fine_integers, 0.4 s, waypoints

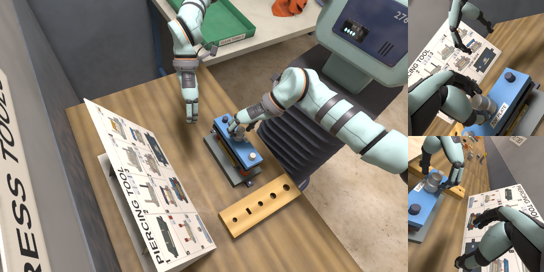R 490 -206 187, 0 0 -100, 59 81 0, 65, tips 13 0 104, 20 78 105, 5 79 105. L 413 -74 163, -1 -1 -100, -91 41 0, 32, tips 13 -17 104, 20 -61 105, 5 -62 105. Base. Camera 784 114 741, -40 -35 -85, -75 66 9
49042,-20647,18670,-9686,-29884,-60,6533,1285,41,10412,2014,7796,10536,515,7872,10484,41256,-7409,16340,16951,-26344,54,3210,1291,-1675,10445,1990,-6121,10532,506,-6168,10531,0,0,0

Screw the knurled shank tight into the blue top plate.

49043,-20725,18654,-9686,-29884,-65,6481,1286,37,10410,2016,7864,10538,516,7919,10484,41365,-7464,16420,25777,-17931,-12,2730,1291,-2075,10445,1990,-5822,10532,506,-5869,10531,9,-8,-3
